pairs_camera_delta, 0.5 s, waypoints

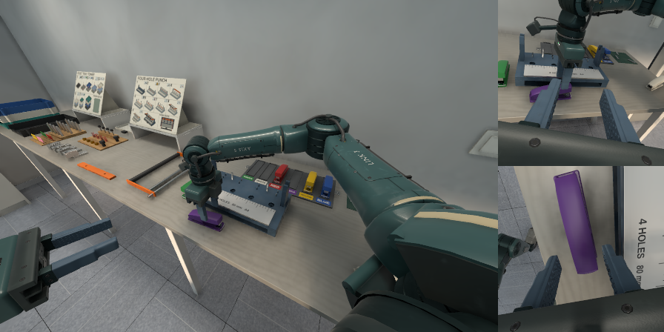R -124 137 522, 0 84 55, 38 -51 77, 50. L -256 123 298, 70 -24 67, 70 39 -60, 48. Base. Camera 1339, 0 -83 -55

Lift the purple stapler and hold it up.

R: position x=-1 y=+29 z=+24 rotation rx=+0.5 ry=-0.2 rz=+0.5 | L: position x=+0 y=+0 z=+0 | base forward=+0 left=+0 turn_left=+0.0
